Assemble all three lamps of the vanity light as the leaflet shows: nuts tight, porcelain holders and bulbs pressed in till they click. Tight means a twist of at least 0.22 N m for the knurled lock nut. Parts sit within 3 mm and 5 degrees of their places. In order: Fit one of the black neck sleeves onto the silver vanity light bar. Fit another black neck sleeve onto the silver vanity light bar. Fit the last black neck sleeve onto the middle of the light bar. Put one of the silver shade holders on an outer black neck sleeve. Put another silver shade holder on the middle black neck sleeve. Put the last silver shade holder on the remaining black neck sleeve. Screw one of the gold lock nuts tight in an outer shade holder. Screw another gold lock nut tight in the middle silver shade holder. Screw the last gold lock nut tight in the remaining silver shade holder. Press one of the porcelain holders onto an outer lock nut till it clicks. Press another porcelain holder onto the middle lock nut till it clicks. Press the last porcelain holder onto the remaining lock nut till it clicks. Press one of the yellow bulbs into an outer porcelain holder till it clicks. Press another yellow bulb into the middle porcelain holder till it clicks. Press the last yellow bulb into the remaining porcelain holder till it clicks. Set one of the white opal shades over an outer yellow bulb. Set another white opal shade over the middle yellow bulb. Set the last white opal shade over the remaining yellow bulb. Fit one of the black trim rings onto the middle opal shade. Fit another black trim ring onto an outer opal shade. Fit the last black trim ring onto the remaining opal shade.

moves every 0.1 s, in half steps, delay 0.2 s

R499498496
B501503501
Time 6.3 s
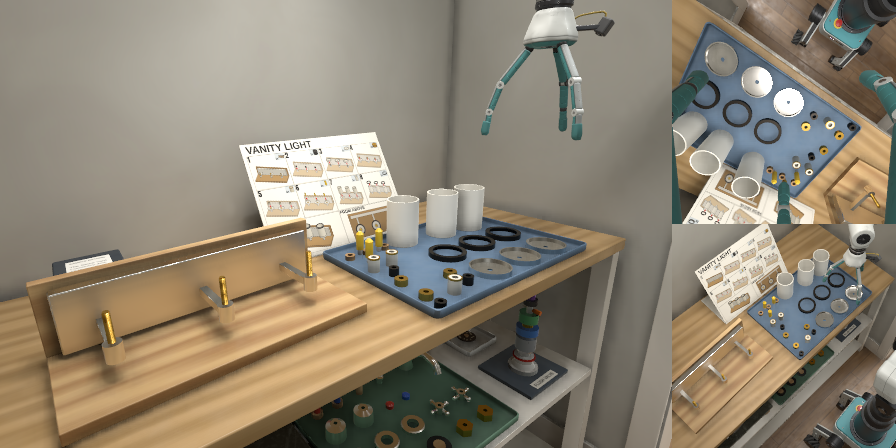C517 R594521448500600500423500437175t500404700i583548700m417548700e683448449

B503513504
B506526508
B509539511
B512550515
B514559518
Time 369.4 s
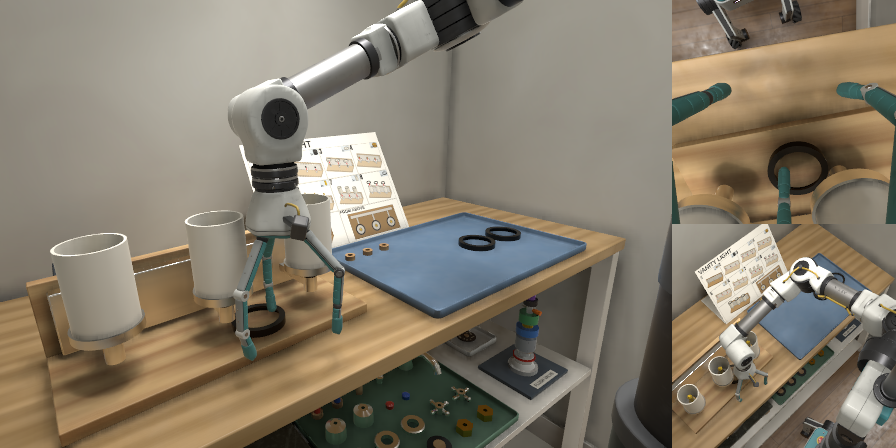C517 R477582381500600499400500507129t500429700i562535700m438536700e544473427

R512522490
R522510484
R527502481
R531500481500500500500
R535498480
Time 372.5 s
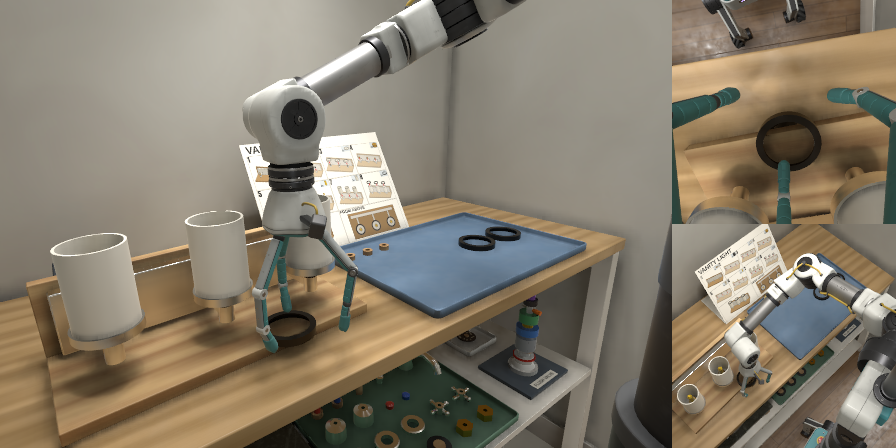C517 R482581385500600499400500507103t500441700i549528700m450529700e548470431

R479518522t500501500i501501500m499500500
R488528512t500499500m498501500
R493532505t500496500
R498524500
hold
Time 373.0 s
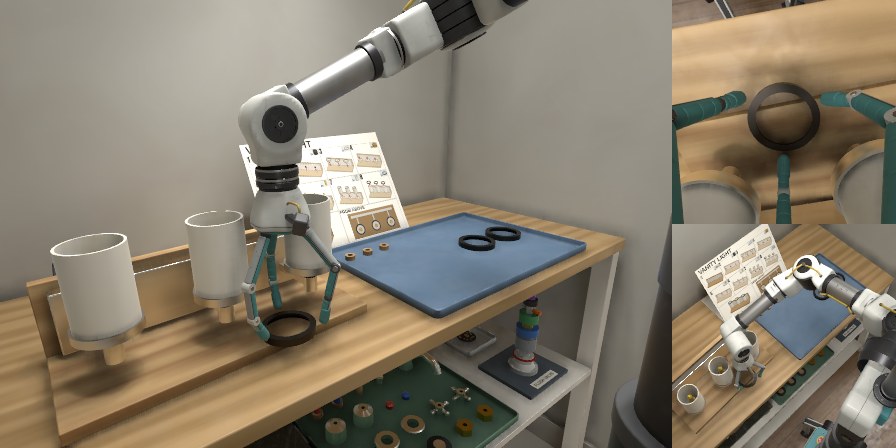C517 R477584392500600499400500507098t500444700i548528700m452527700e547473429

hold
hold
hold
Rt500505500i496498500m504498500
hold
Rt500505500i496497500m504498500
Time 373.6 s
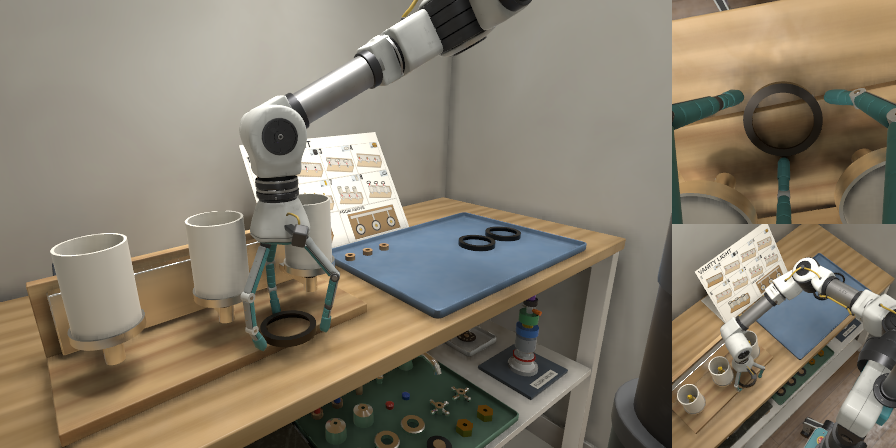C517 R477587392500600500400500507100t500444699i548528700m451528700e547474429

Rt500505500i496497500m504498500
Rt500505500i496497500m504498500
Rt500505500i496498500m504498500
Rt500505500i496498500m504497500
Rt500501500i499500500m501500500
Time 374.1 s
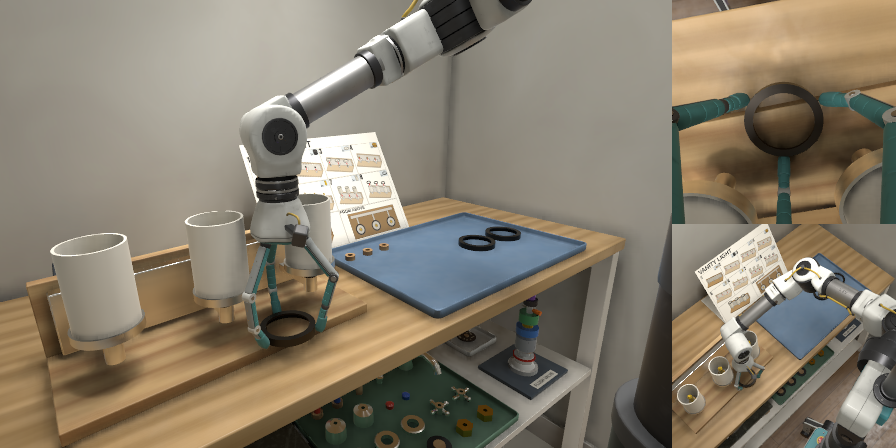C517 R477587392500600500400500507084t500453699i542524700m457525700e547474429

Rt500504499i494496499m506496499
Rt500509499i488493499m512493499
Rt500512499i485491498m516491498
Rm515491498
R501488496t500511499
R505470491
R513446482
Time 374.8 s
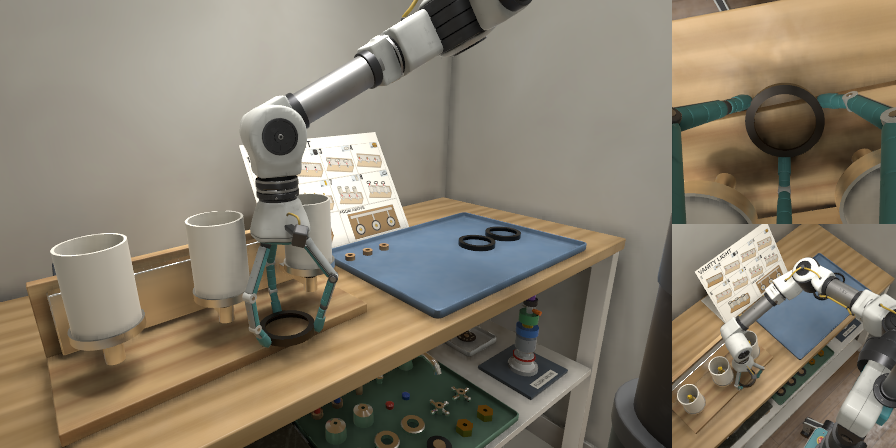C517 R477587392500600500400500507081t500454699i541524700m459525699e547474429

R525424467
R528402463
R521382470
R511366482
R502356489
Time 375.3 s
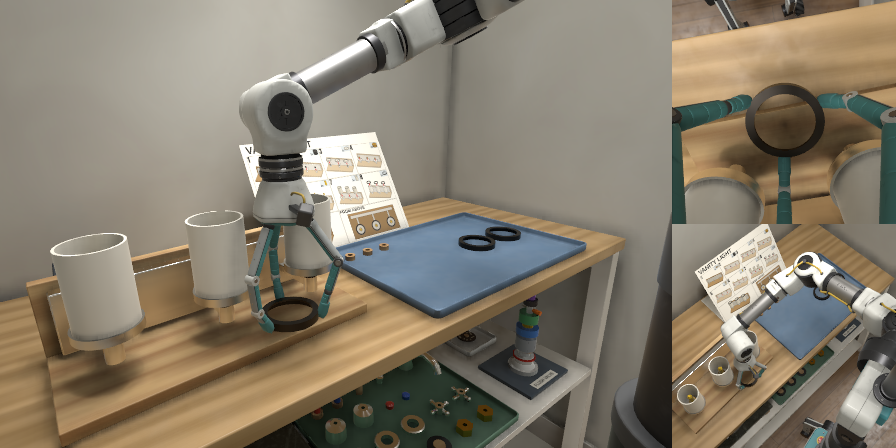C517 R480575388499600500400499507081t500454699i541524700m459525699e549466433

R499352492
R497350494500502498500e510416512
R491358495500508498500
R481372497500520498500
R458396501502530498500
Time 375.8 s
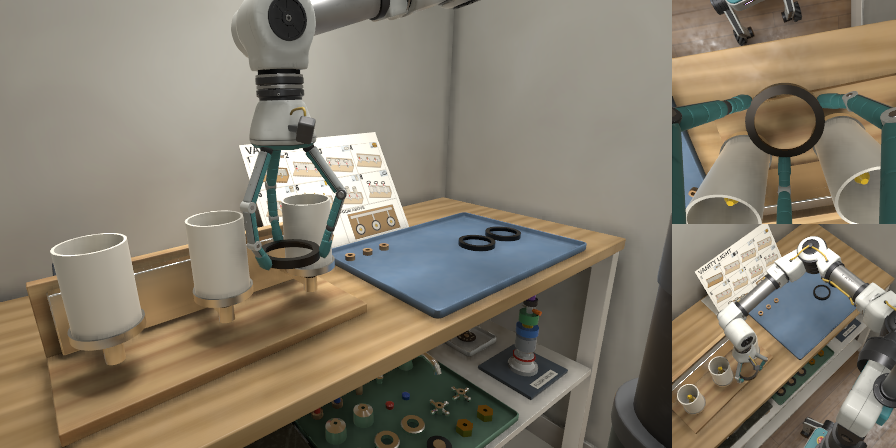C517 R481548386499600500400499507081t500454699i541524700m459525699e551450435

R428424506502540498500
R400450511500544500500
R385472514500546500500
R391494513500542500500
R410518509502536500500
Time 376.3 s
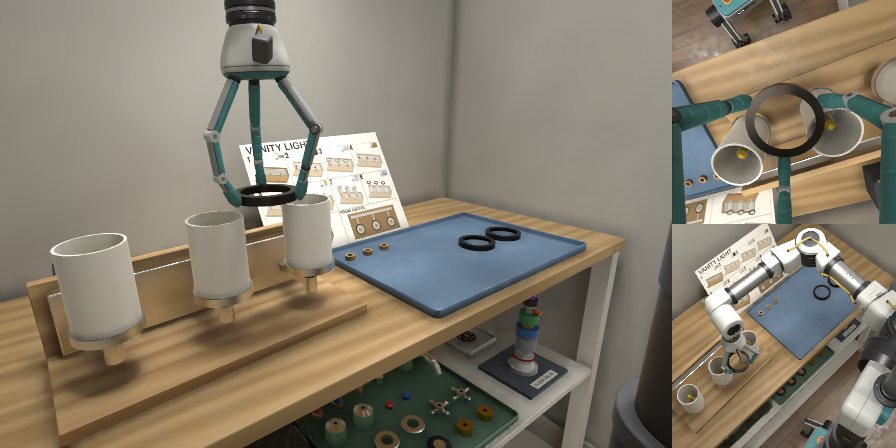C517 R470531388500600500404500528081t500454699i541524700m459525699e543444431

R438534504502526502500m514490498
R466544502
R486538500500508502500
R496526499
R500510498500502502500
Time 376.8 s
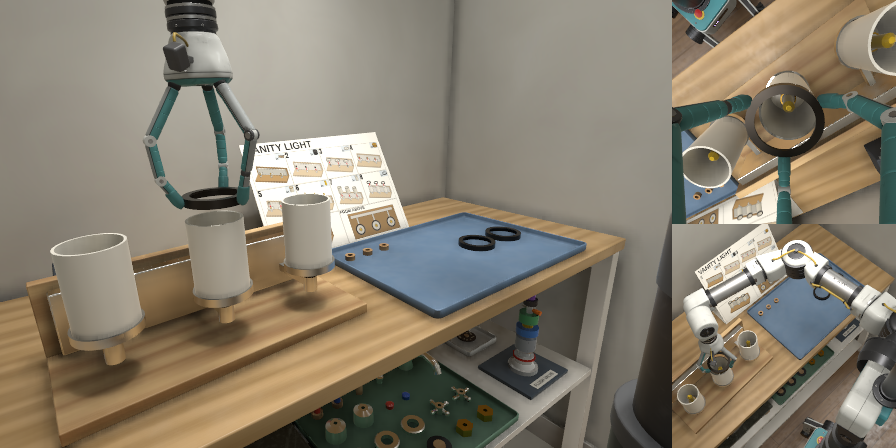C517 R455535389501600500412501547081t500454699i541524700m458524699e535448425

hold
hold
hold
R500498498
hold
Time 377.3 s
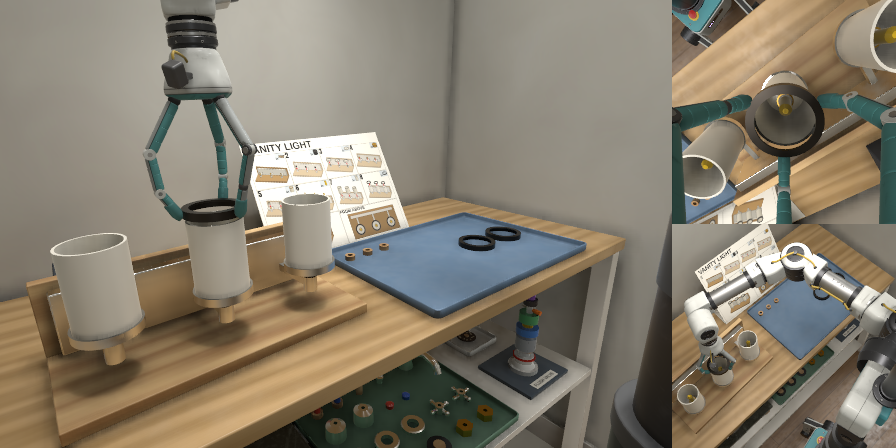C517 R455538390500600500412500548081t500454699i541524700m458524699e535449425

hold
R499502496
R499506494
R497512494
R499518496
R499516496
hold
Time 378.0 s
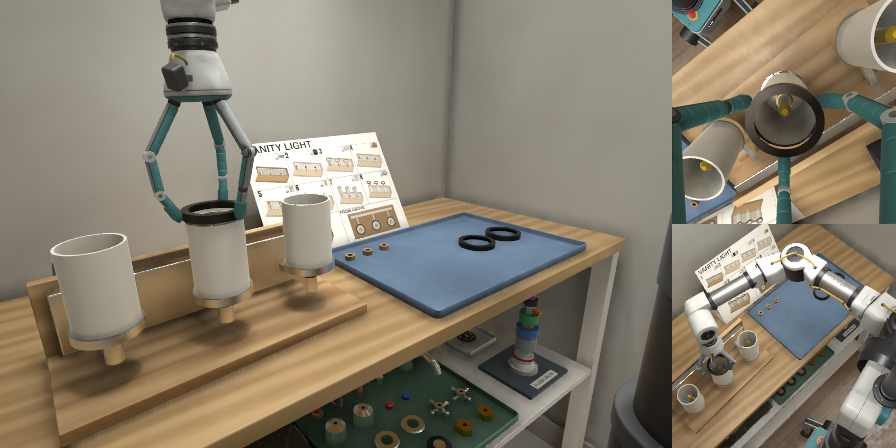C517 R455539390500600500412500548081t500454699i541524700m458524699e535450424

hold
hold
hold
R500502498
R500506498
hold
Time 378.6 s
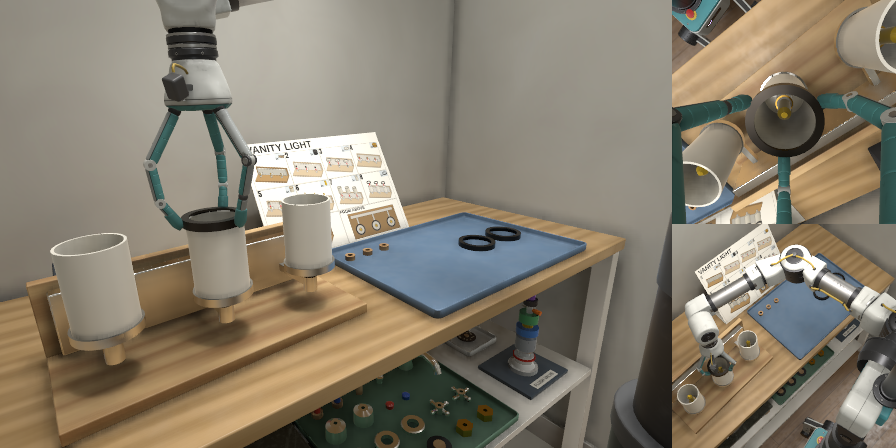C517 R455541390500600500412500548081t500454699i541524700m458524699e534451424

hold
R501502496
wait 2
R502500498t500505499i493495499m507495499
Rt500499500i500500501m500500501
Ri501500500m499500500
Rt500499500i501501500m499501500
Rt500498500i501501499m498501499
R499494496t500497500i502501500m498501500
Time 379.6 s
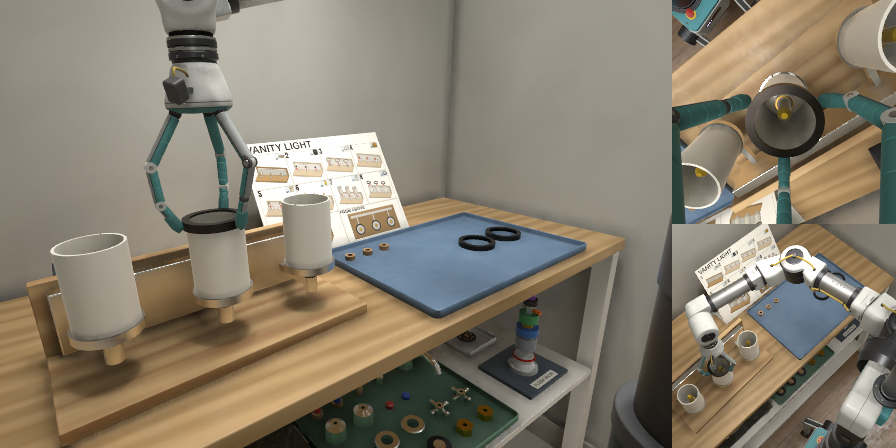C517 R455542390500600500412500548084t500453699i542525700m457525700e535451424

R499480496500504500500t500491500i507504500m493504500
R502462498500512500500i506503500m495502500
R511446506500524500500
R523440514500536500500
R537444526500544500500
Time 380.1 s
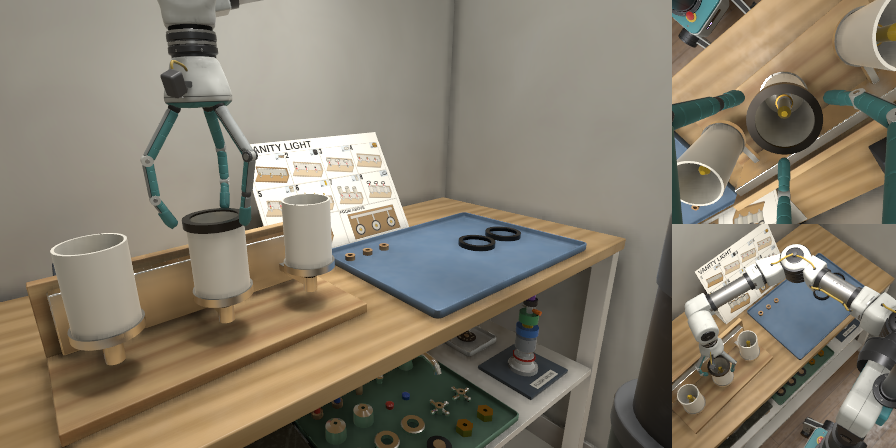C517 R455538390500600500415500552100t500444699i549528700m451528699e535449425

R548454534500548500500
R560464543500550500500e557472539
R569474549500550498500
R576482556500550498500
R581492561500550498500
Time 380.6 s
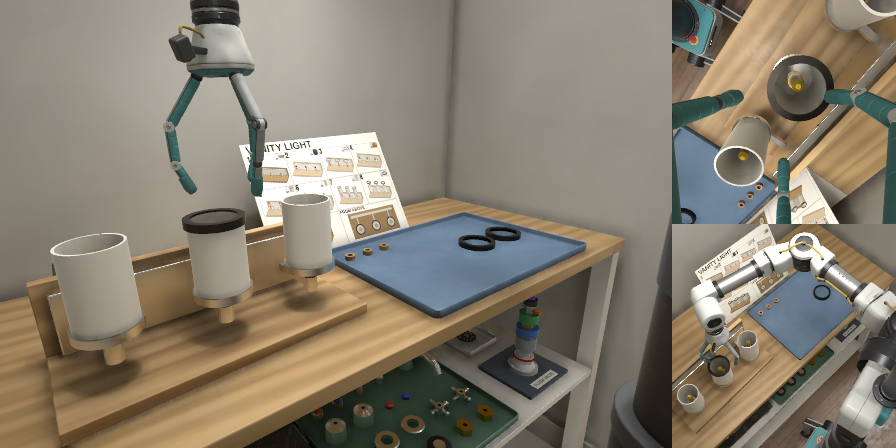C517 R464530397500600500435500576100t500443699i549528699m451528699e545443432

R588500566500552500500
R591504570500552500500
R596508573500552500500
R598512575500550498500
R600516576500550498500
